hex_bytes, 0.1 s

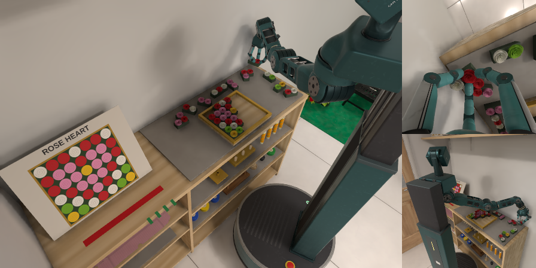R 309 887 1303, 0 100 0, -24 0 -97, 26, tips 0 -21 152, 19 11 152, -18 10 151. Base. Camera 1731, 0 76 65, 100 0 0

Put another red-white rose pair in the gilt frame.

7F38847AE800800800EDC80081A7F07E77F37E881A7F37E7800800800
